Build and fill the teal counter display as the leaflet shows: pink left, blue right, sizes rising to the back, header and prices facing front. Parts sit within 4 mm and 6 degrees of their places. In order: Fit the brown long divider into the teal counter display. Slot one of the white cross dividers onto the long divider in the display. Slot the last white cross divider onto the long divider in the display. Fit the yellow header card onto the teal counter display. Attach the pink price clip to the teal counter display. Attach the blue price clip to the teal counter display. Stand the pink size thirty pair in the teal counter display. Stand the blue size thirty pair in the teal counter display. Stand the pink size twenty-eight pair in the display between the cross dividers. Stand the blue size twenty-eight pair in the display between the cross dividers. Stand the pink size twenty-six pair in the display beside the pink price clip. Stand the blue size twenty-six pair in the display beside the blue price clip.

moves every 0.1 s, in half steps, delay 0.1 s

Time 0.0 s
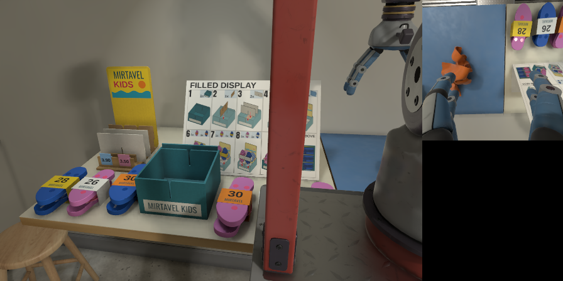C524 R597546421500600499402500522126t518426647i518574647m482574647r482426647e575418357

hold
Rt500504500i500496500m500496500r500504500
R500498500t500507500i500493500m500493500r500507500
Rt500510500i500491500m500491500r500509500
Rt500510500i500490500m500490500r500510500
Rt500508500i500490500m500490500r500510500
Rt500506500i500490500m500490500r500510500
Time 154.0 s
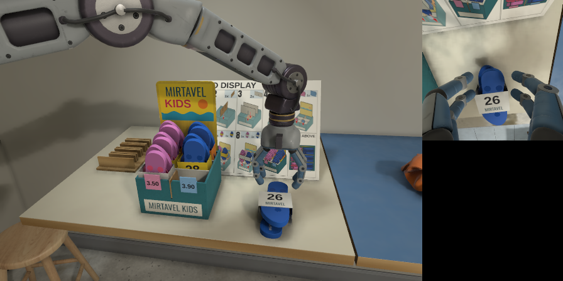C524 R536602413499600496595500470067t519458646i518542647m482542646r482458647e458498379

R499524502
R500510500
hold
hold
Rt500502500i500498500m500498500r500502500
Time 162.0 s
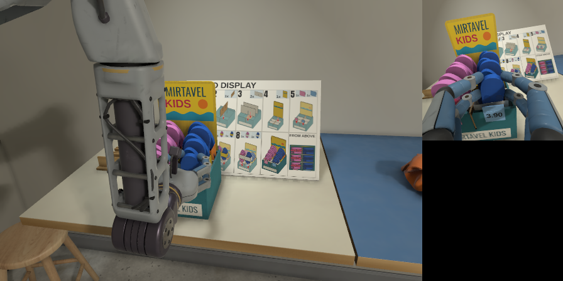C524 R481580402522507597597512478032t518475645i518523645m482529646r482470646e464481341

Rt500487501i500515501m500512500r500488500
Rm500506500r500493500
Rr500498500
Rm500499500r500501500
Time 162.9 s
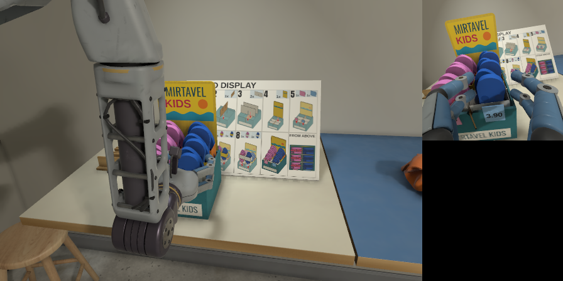C524 R481580401522507597597512478064t518460647i518540646m482541646r482459646e464481341

R490488442
R486486426
R483490417
R482496420
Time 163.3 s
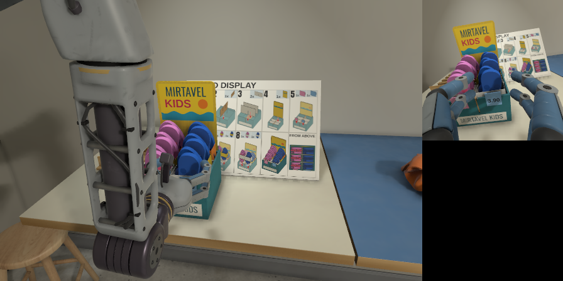C524 R478578388522507597597512477064t518460647i518540646m482541646r482459646e463479330

R487500437
R493500458
R496500480
hold
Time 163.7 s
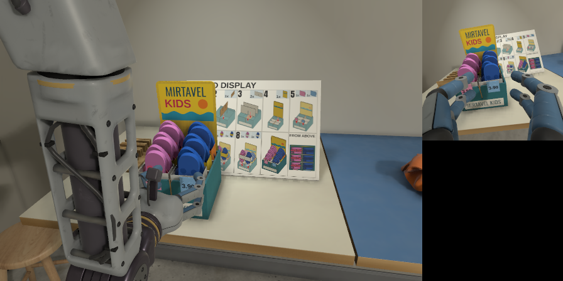C524 R476577376522507597597512477064t518460647i518540646m482541646r482459646e461478316

hold
hold
hold
hold
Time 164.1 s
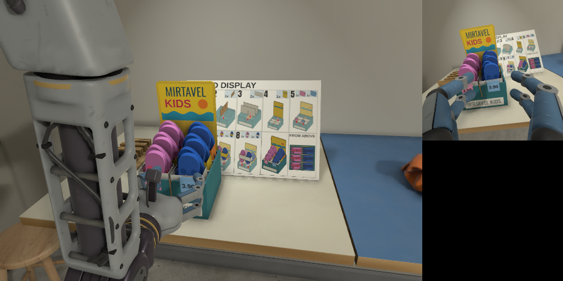C524 R476577376522507597597512478064t518460647i518540646m482541646r482459646e461478316

hold
hold
hold
hold
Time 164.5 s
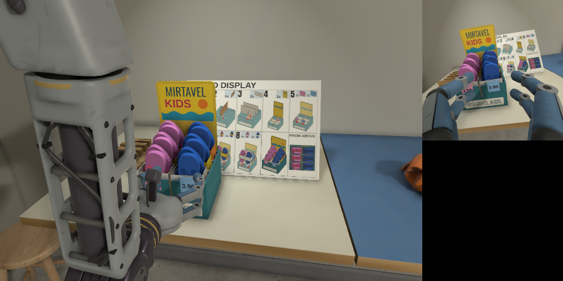C524 R476577376522507597597512478064t518460647i518540646m482541646r482459646e461478316

done
